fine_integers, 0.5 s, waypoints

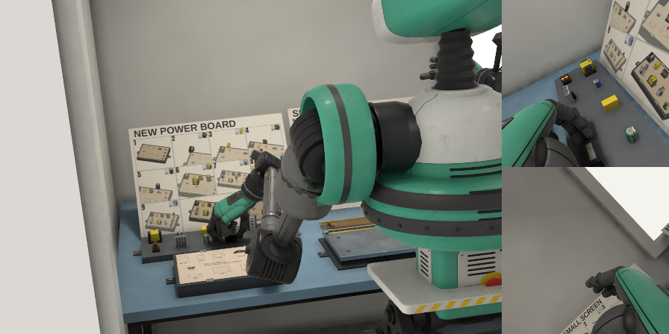R 528 -167 1207, 56 82 -5, 82 -56 11, 96, tips 15 -12 123, 21 106 124, 4 106 125, -13 107 122, -28 104 102. L 554 334 835, 26 0 -97, 1 -100 0, 34, tips 15 -22 124, 24 -71 125, 6 -70 125, -10 -40 66, -21 -39 59. Base. Camera -989 482 1505, 94 -13 -31, -16 -99 -6
52849,-16722,120718,-16561,-9971,-16766,9600,1496,-1202,12307,2111,10563,12425,395,10632,12533,-1254,10667,12163,-2813,10435,10223,55410,33359,83476,31128,147,4066,3377,1537,-2207,12422,2361,-7127,12511,625,-7040,12521,-1001,-4045,6631,-2081,-3901,5942,0,0,0

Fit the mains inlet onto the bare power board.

52825,-16722,120729,-16559,-9972,-16769,9600,1492,-1200,12307,2112,10562,12425,393,10631,12533,-1256,10666,12164,-2814,10434,10224,55409,33272,83308,31126,148,4081,2800,1538,-2135,12426,2361,-6353,12512,628,-6568,12529,-1007,-4048,6651,-2093,-3861,5939,22,-4,-5
